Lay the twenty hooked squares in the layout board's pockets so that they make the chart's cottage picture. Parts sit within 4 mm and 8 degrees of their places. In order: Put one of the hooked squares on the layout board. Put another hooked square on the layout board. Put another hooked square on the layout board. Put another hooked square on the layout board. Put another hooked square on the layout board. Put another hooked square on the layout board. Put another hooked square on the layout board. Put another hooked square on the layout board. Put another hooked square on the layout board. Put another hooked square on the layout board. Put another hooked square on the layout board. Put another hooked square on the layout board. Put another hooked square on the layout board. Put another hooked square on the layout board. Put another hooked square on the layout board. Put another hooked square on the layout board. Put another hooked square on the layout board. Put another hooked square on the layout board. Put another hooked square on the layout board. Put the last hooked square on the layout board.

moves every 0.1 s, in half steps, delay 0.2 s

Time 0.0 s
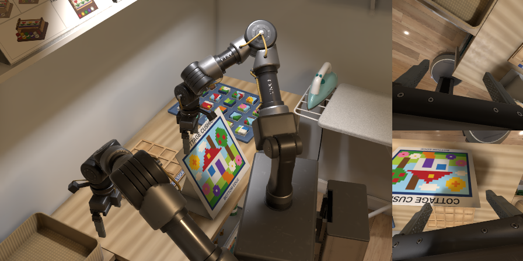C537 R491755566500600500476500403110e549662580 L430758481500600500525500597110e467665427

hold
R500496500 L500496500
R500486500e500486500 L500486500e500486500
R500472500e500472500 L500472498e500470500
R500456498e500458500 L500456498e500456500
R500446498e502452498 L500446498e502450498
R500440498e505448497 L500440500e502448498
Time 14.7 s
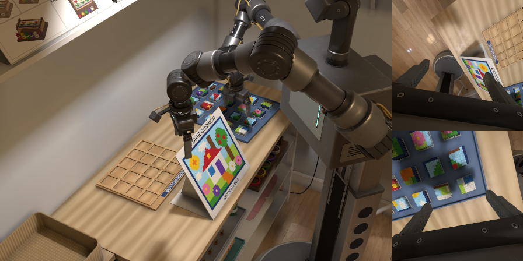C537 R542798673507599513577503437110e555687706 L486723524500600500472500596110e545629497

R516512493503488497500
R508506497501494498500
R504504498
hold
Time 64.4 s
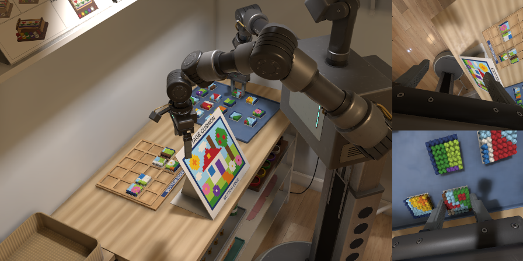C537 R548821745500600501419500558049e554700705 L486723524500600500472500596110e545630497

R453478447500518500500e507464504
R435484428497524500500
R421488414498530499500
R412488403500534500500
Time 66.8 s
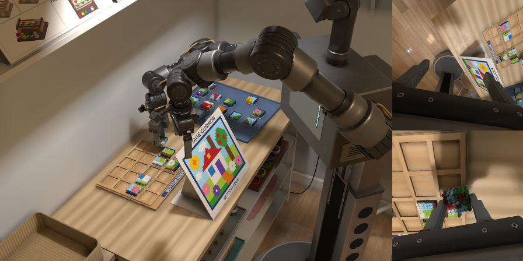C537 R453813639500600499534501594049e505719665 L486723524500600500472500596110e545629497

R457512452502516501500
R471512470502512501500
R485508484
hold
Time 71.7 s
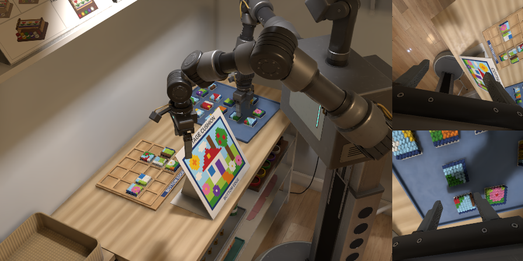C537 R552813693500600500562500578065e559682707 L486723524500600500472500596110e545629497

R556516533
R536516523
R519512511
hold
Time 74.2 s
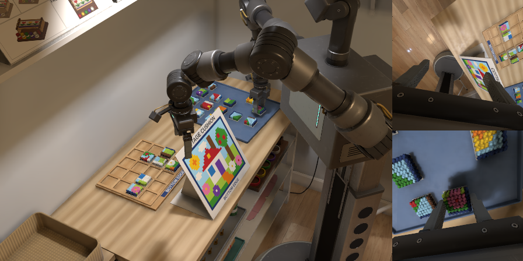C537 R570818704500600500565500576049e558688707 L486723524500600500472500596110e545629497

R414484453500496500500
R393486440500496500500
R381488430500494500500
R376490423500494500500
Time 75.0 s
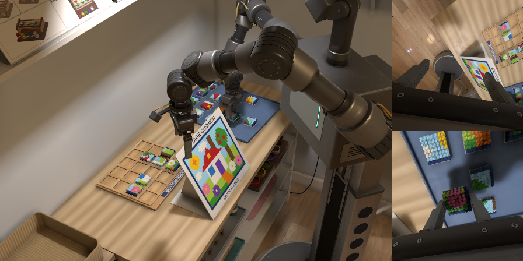C537 R533812682500600500560501580049e555686706 L486723524500600500472500596110e545629497

R387500408500494500500e429582466
R389500405500494500500
R389500402502492501500
R396504397501492498500
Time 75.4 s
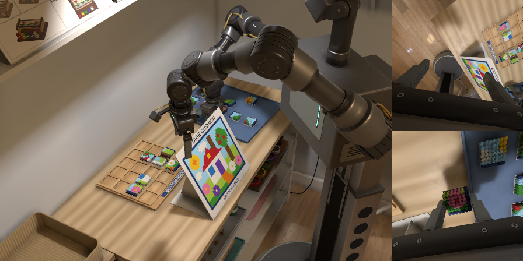C537 R511812665500600499557501582049e545702702 L486723524500600500472500596110e545629497

R399506397500494500500
R406506395500494500500
R416508399502494501500
R434510409502494501500e429528420
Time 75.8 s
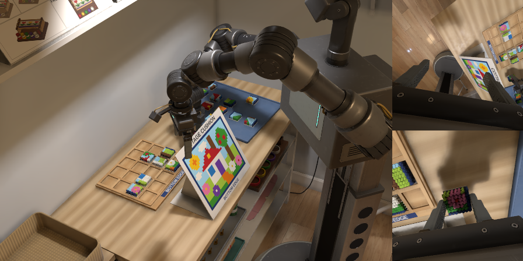C537 R490812645500600499553500585049e528716689 L486723524500600500472500596110e545629497

R449512422e439512429
R469514441500496500500e458506448
R486514459
R497510479
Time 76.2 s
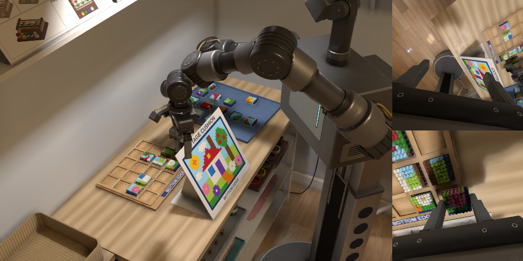C537 R477814628500600500550500587049e513722674 L486723524500600500472500596110e545629497

hold
hold
R500500500
hold
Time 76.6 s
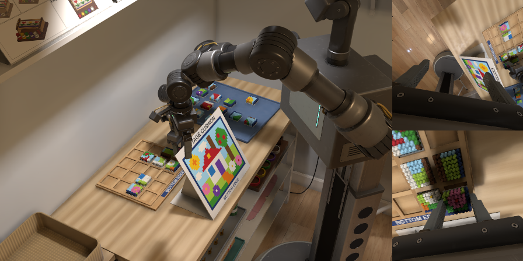C537 R476816624501600500549500587049e510723669 L486723524500600500472500596110e545629497

R501508498
R501520498502500501500
R501530498
R500528500
R500522500
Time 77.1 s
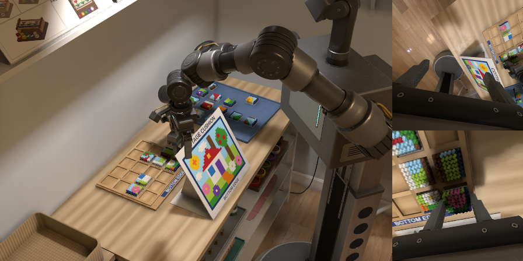C537 R476818624500600500549500587049e510724668 L486723524500600500472500596110e545629497

R500514500
R500508500500500500510
R500502500500500500504
hold
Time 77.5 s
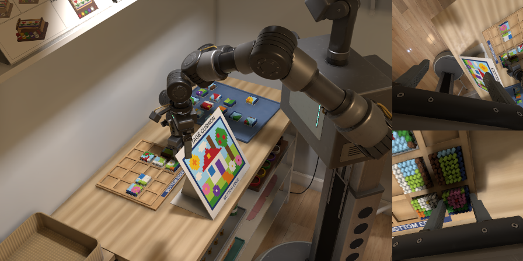C537 R476822624500600500549500587049e510727667 L486723524500600500472500596110e545629497

hold
hold
R501500498
R501496498
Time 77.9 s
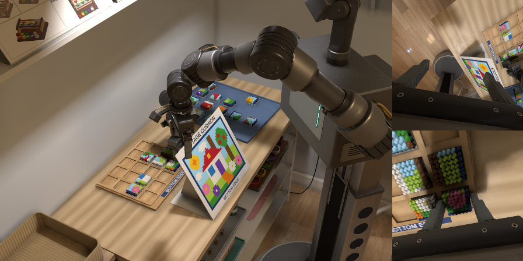C537 R476823624500600500549500587053e510727667 L486723524500600500472500596110e545629497

R501490498
R500476500
R500460500
R504454511
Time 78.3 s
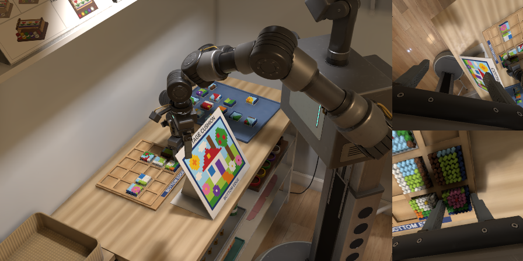C537 R476822624500600500549500587053e510727667 L486723524500600500472500596110e545629497

R512462532500500503500
R523476559503500505512
R532482583503500508500
R538486604505500510500
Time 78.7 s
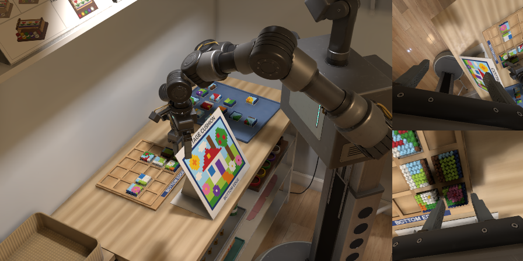C537 R477815626499600500549500587053e511723671 L486723524500600500472500596110e545629497

R543488622506502511500
R548492631508502512500
R551492637507500514500
R551494637507500514500
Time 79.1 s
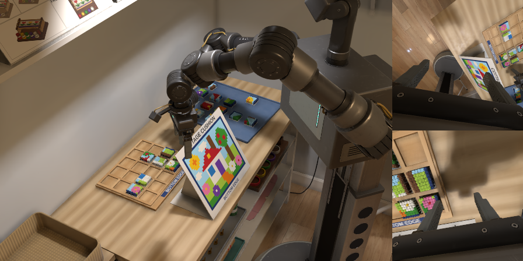C537 R484812645493600504549500587065e523716685 L486723524500600500472500596110e545629497

R550496638507500514500
R550498635508500512500
R550498638510500513500
R551498637508502515500
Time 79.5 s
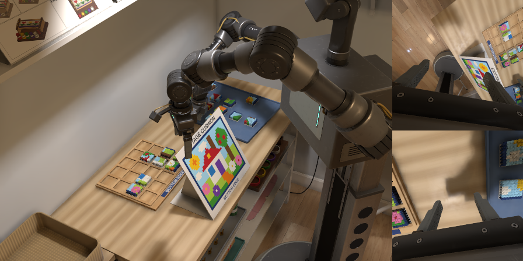C537 R494811672484598509550500587065e540704699 L486723524500600500472500596110e545629497

R553500638508502515500
R551502637507500514500
R549504637507500514500
R548506634507500514500
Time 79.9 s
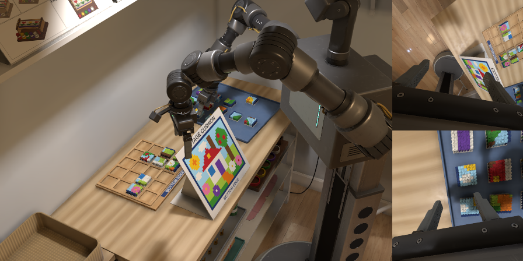C537 R503811698476596515550500586065e552692705 L486723524500600500472500596110e545629497

R546508627507500514500
R541510612508500512500
R536512597506500511500
R527516573
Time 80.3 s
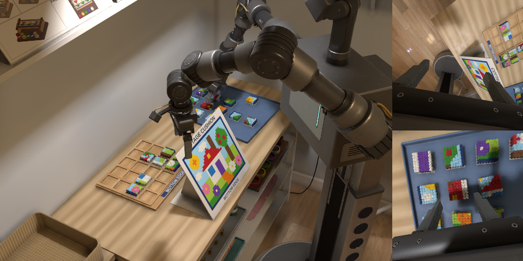C537 R513812724468593519550500586065e556688706 L486723524500600500472500596110e545629497

R519518551503502505500
R511516528
hold
hold
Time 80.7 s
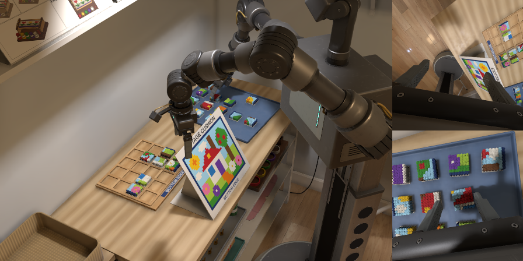C537 R518815740463590521550500586065e555693706 L486723524500600500472500596110e545629497

hold
hold
hold
R500514500
R500528500
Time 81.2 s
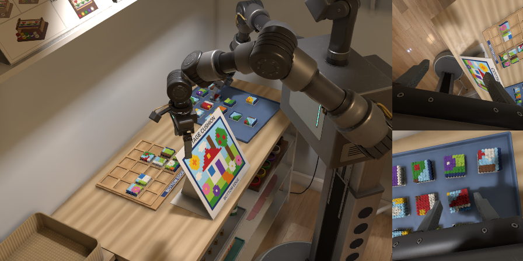C537 R519816741462590522551500586065e555694706 L486723524500600500472500596110e545629497

R501536498500498500500
R501530498
R501520498
R500512500500500500460
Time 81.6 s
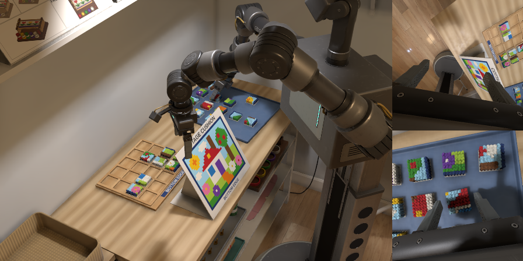C537 R519820741462590522551500586065e554699705 L486723524500600500472500596110e545629497

R500506500500500500460
R501502498500500500460
R500500500500500500460
R500500500500500500490
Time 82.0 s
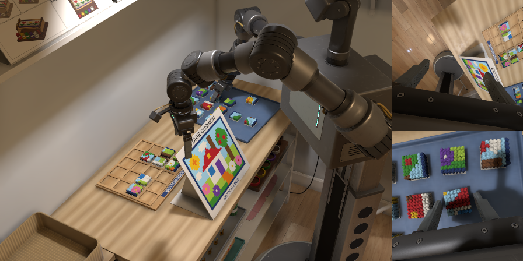C537 R519824741462590522550500587058e553702705 L486723524500600500472500596110e545629497

R500500500500500500490
R501498498500500500490
R501492498
R500484500
R500468500
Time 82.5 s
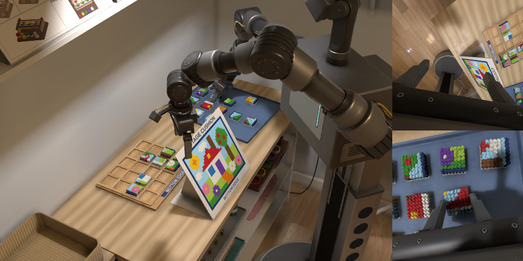C537 R519824741462590522550500587049e553702705 L486723524500600500472500596110e545629497

R498458496
R490458484497502495500
R479470463494500489500
R464480437490500484500
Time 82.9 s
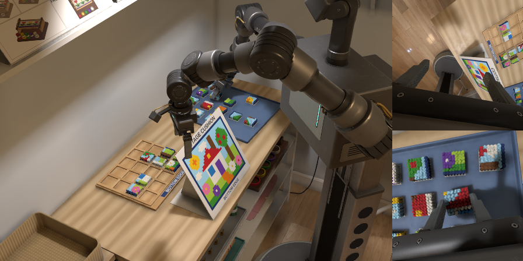C537 R519818741462590522550500586049e554697706 L486723524500600500472500596110e545629497

R454486418487500478500e505484504
R443490401485500474500
R435490389484500473500
R431492380485500474500
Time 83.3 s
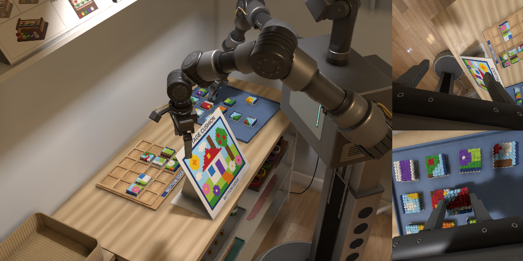C537 R513814731471594517551500586049e555690706 L486723524500600500472500596110e545629497

R430494379487500475500
R427496379489498480500
R427496382490500481500
R427498382492500485500e426552460
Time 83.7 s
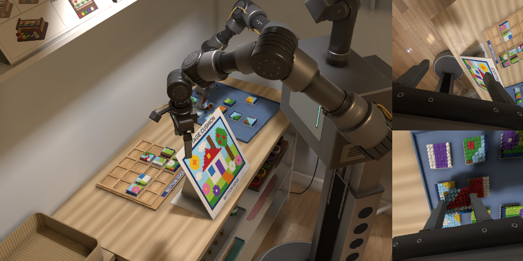C537 R501812709487599508550500586049e550696704 L486723524500600500472500596110e545630497

R427498379494500489500
R424496382497498492500
R427498382497500495500
R423498384
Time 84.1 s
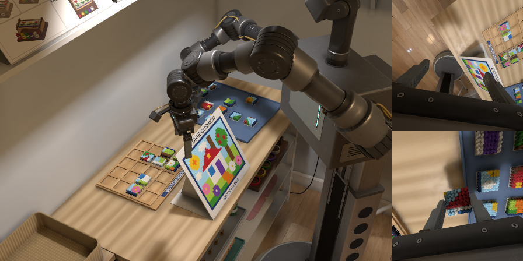C537 R486811686497600501550500587049e537706697 L486722524500600500472500596110e545629497

R425500385500500500500
R423500384503498503500
R423500387503498505500
R423500387505500510500
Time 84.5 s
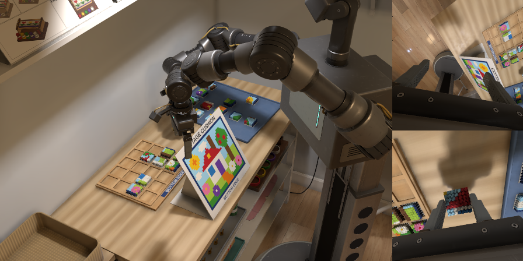C537 R472811664499600500550500587049e522714685 L486723524500600500472500596110e545629497

R422500385507500514500
R422502385508500515500
R421504387511500518500
R419504388511500520500
